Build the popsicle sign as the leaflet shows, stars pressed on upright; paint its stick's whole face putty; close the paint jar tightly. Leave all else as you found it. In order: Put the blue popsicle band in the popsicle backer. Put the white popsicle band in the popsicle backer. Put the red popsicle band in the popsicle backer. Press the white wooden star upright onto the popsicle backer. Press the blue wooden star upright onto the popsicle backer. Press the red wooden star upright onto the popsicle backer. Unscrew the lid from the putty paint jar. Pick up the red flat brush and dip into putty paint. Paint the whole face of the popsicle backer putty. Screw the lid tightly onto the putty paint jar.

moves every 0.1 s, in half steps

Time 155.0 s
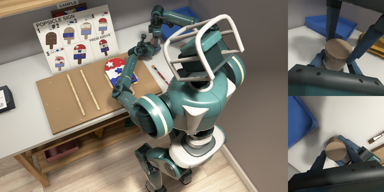C555 R533772540501600498508498400064e602726515 L535782541561539569576498435065e487758430

R500506514
R500506514506526503500
R500506514506524503500
R500504514506514503500
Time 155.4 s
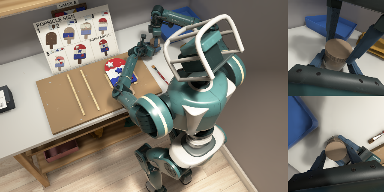C555 R533772540501600498508498400064e602726515 L535782541561539569576497435065e487758430

R500504514506504503516 L493502510503484506528
R500502511504504501500
R499502504
hold
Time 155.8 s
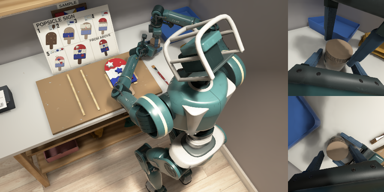C555 R533773542500600500509500400080e603726515 L535782542556539573579500439087e486758429

hold
hold
R500494500500500500500
R500472500e497480503
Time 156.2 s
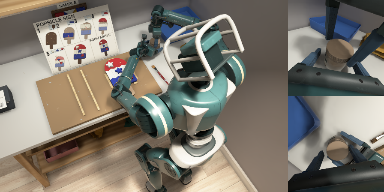C555 R533773542500600500507500400080e602726515 L535782543555539573580500440093e486758429

R504448499500494500500 L497498497
R518438487500476500500 L486488483
R531442472500456500500 L475478466
R541452462500442500500 L468468450
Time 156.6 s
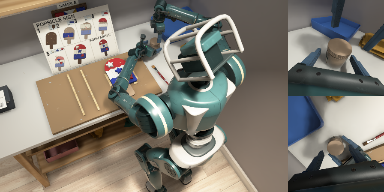C555 R536762540500600500519500402080e607720516 L533780540555539574580500440093e481758426

R547466459500436500500 L465462442
R550474459499434499500 L469454438
R550474459499434499500e554482497 L476448431
R544478462499440499500 L483442426
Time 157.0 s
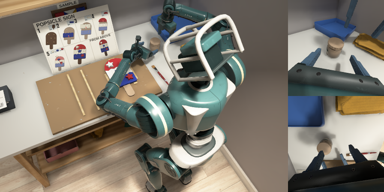C555 R547754530500600501567501426080e618717516 L525770525555539574580500440093e468757415

R537482469499452499500e538480496 L486442426e470492473
R520490483499472499500 L488454442e461488460
L492470458501500499500
L496482479
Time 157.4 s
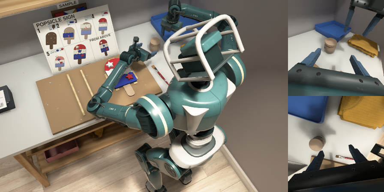C555 R552751526500600500583500444080e624715515 L523761513555539574580500440093e459754406

hold
hold
hold
hold
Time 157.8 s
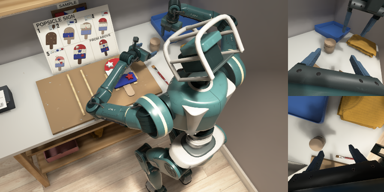C555 R552751526500600500583500444080e623715515 L522759512555539574580500440093e459754406

hold
hold
hold
hold
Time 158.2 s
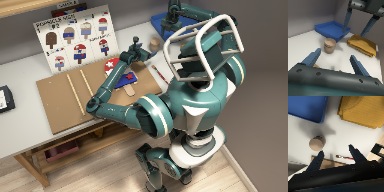C555 R552751526500600500583500444080e623715515 L522759512555539574580500440093e459754406

hold
hold
hold
hold
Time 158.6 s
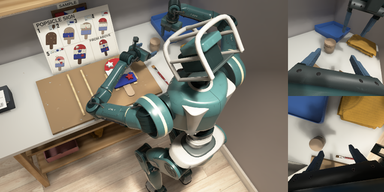C555 R552751526500600500583500444080e623715515 L522759512555539574580500440093e459754406

hold
hold
hold
hold
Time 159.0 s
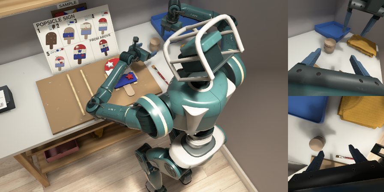C555 R552751526500600500583500444080e623715515 L522759512555539574580500440093e459754406

done
